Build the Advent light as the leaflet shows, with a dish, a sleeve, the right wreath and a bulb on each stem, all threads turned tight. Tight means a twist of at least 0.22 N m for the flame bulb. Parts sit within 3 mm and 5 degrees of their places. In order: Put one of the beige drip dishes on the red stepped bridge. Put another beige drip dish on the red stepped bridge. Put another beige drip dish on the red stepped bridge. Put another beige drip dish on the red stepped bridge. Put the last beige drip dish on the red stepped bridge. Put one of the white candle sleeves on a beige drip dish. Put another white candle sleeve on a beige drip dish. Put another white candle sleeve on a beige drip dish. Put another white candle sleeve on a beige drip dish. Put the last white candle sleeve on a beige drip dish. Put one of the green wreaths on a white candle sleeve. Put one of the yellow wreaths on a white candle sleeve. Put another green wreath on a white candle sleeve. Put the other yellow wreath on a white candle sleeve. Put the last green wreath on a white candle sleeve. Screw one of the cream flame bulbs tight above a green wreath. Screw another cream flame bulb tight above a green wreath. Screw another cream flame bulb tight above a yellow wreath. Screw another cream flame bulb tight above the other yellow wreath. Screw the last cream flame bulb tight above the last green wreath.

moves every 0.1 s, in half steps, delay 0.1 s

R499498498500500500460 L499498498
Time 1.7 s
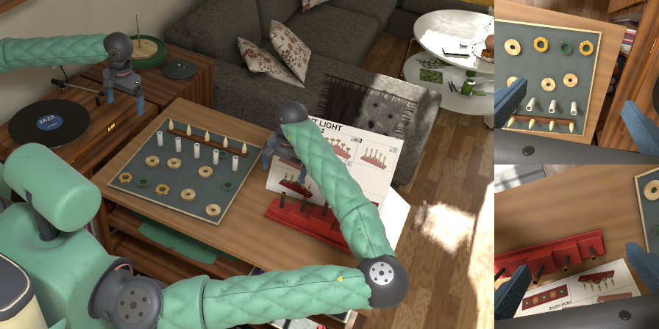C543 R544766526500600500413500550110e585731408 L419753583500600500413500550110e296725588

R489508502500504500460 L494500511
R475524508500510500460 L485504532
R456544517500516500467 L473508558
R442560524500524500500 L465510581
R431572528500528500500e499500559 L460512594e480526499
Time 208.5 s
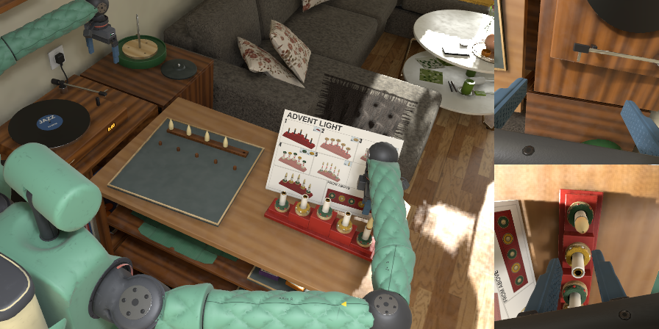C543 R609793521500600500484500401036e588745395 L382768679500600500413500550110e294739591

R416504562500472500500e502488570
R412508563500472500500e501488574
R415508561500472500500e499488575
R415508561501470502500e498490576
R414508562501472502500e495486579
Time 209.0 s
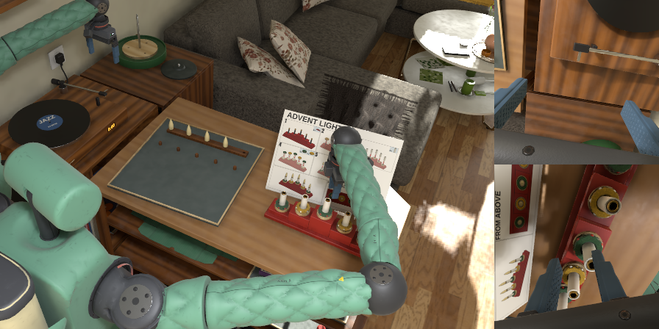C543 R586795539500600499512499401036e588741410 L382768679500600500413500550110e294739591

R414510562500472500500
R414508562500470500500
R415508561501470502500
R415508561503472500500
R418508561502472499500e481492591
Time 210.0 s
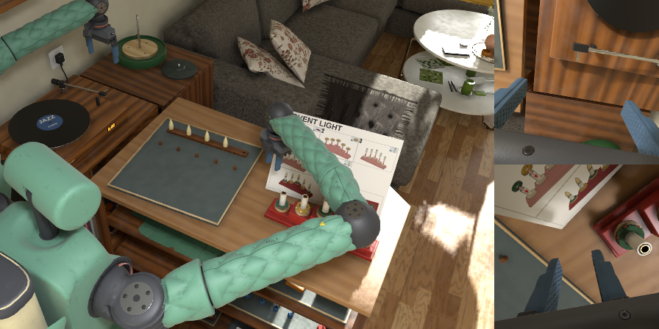C543 R540802574500600499562499422036e580736451 L382768679500600500413500550110e294739591

R423512567501472502500e461510598
R426514573501470502500e455510600
R435514575503472500500
R441518581503472500500
R447522586500472500500
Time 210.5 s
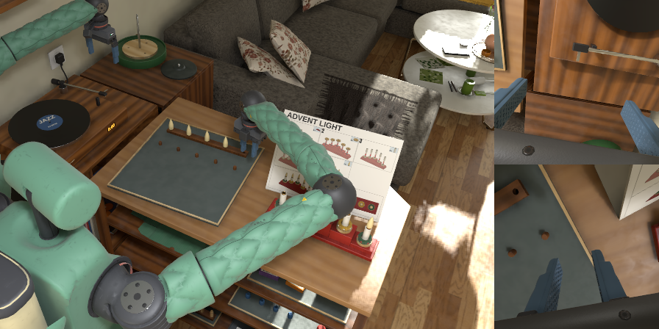C543 R518807597500600500583500444036e567738480 L382768679500600500413500550110e294739591

R453522586500472500500
R454524588503470500500
R456522589503470500500
R460524582502474499500
R461524571502476499500e428530582
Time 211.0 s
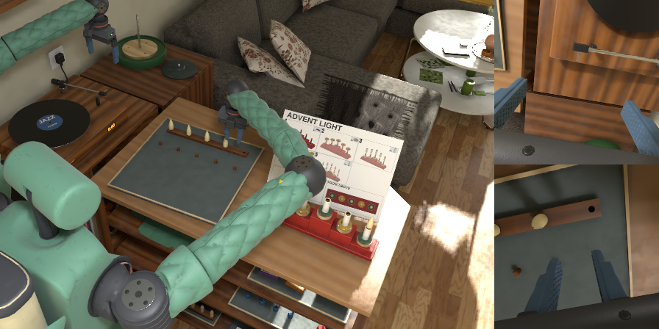C543 R505814621500600499595500468036e551744503 L382768679500600500413500550110e294739591

R470520550503482500500
R480512528503488500500
R491506511
hold
hold
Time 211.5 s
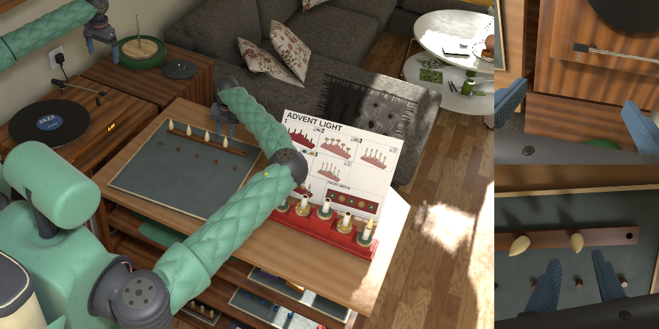C543 R500818630500600500598500478036e544747510 L382768679500600500413500550110e294739591

R500498497
hold
hold
R503498497
R505498496
hold
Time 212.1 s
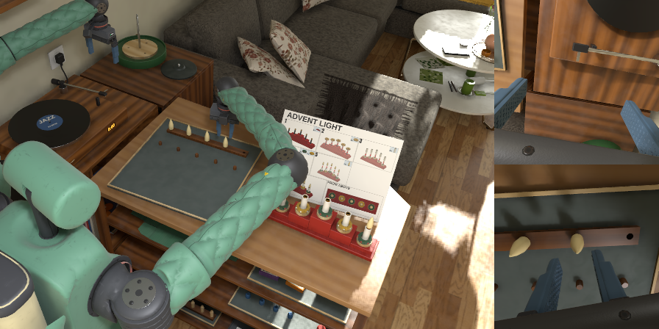C543 R500818630500600500597500478036e544747510 L382768679500600500413500550110e294739591

hold
hold
R501516502
R504536505
R504548505
R503544503
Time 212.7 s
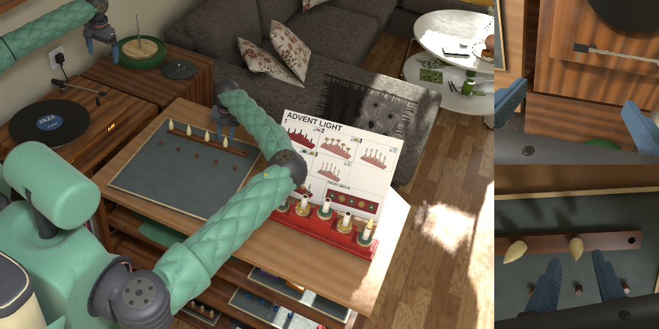C543 R501824630500600500598500478036e543751512 L382768679500600500413500550110e294739591

R500536500
R500526497
R500510497
hold
R500496497
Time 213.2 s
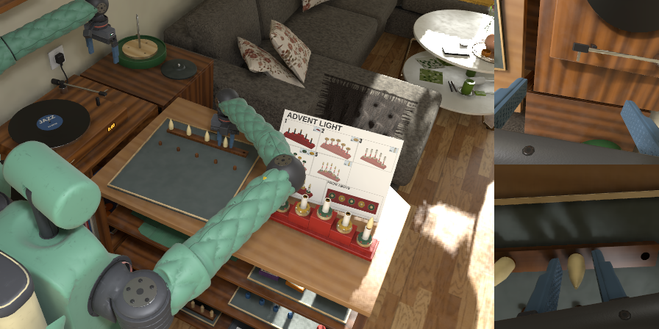C543 R501832631500600500597500478036e543754512 L382768679500600500413500550110e294739591

R500496497500498500473
hold
hold
hold
hold
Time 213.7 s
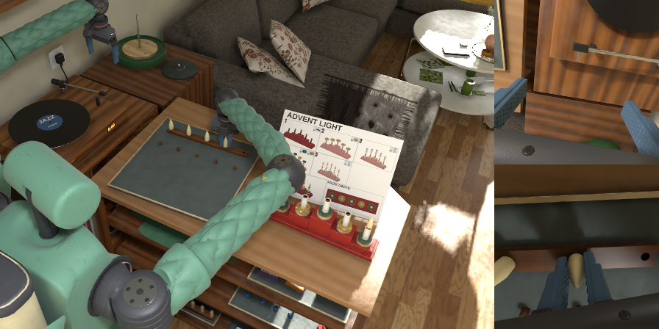C543 R501832631500600500598500479018e543754512 L382768679500600500413500550110e294739591

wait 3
R500476497500494500500
R503456492500488500500
R519448470500480500500
R535452446500472500500
R546458425501468502500
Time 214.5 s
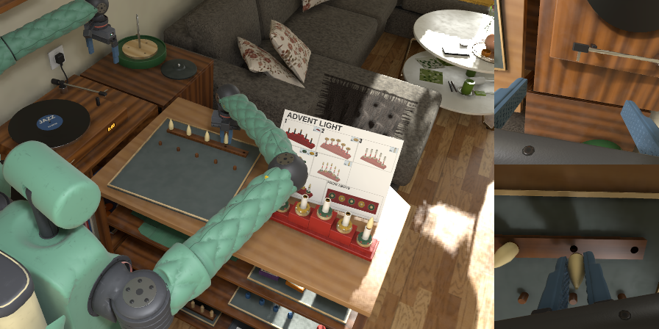C543 R502825629501600500599499487018e546751510 L382768679500600500413500550110e294739591

R551466418498468501500
R554472416498468501500e551492440
R551474416498468501500e548490437
R553472414500468500500
R554470413499468498500
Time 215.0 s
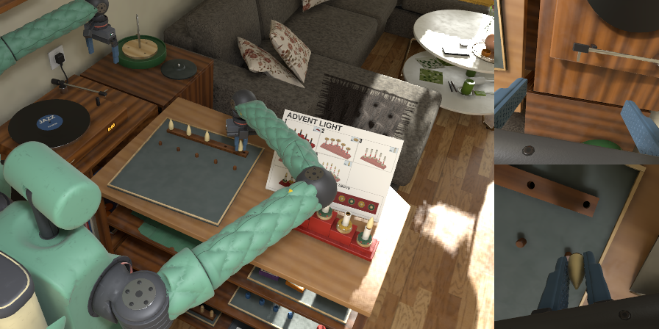C543 R516816607500600501598500518018e563745489 L382768679500600500413500550110e294739591

R553472414497468500500
R554470413498468501500
R554470413498468501500
R554470413498468501500
R553472414500468500500e531500426
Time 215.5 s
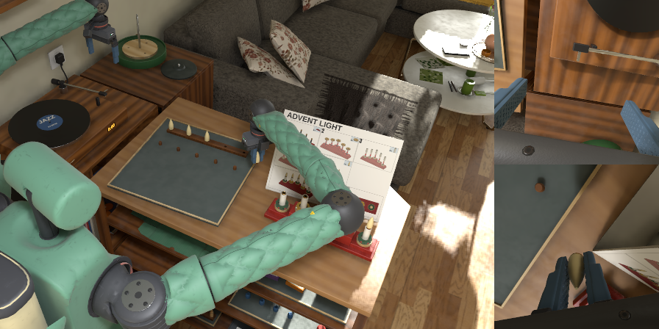C543 R532808582500600500587500550018e578744461 L382768679500600500413500550110e294739591

R554472413500468500500e528500423
R554472413497468500500e525502422
R553474414497468500500e522508425
R551480418500470500500e519510425
R548490427500472500500
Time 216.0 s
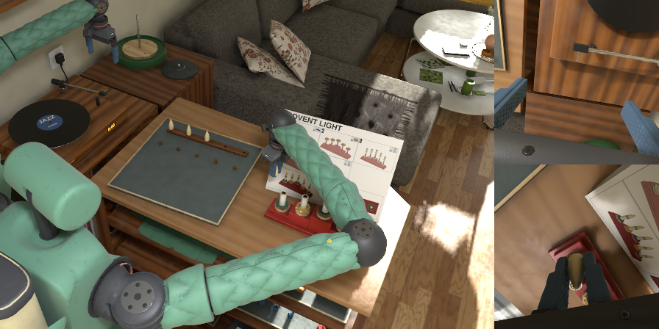C543 R546801559500600500568500574018e586743435 L382768679500600500413500550110e294739591

R533500447498480501500
R519508464498488501500
R510506481500494500500
hold
hold
